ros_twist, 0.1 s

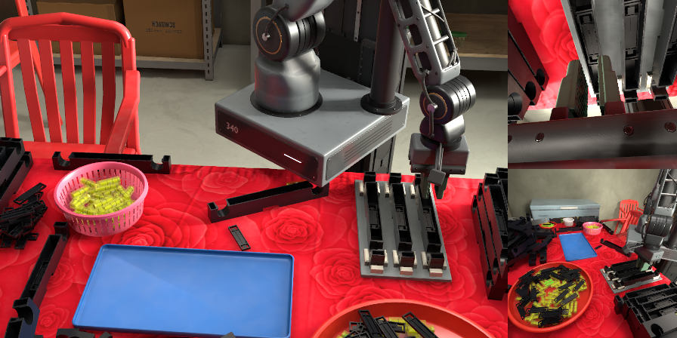R 98 390 105, 0 1 -100, 62 -79 -1, 15. Base. Camera 1058 826 866, -60 -55 -58, -68 73 0

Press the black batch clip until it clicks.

twist: {linear: {x: 0.070, y: -0.090, z: 0.149}, angular: {x: -0.02, y: -0.03, z: 0.00}}
gripper: {position: 0.050}
cmd_vel: {linear: {x: 0.000, y: 0.000}, angular: {z: 0.00}}
